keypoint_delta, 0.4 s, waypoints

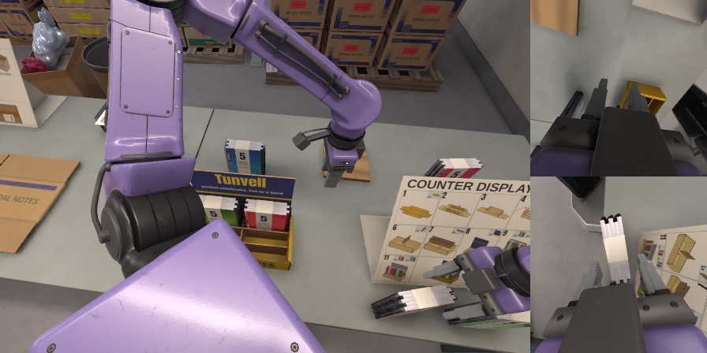R 339 518 89, -34 94 -5, -15 0 99, 60. L 154 487 345, -1 100 0, -3 0 -100, 37. Base. Head 52 55. Camera 682, 0 82 57, 100 0 0

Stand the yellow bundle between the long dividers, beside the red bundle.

R494516498500500500500500500 L500500500 B500500500
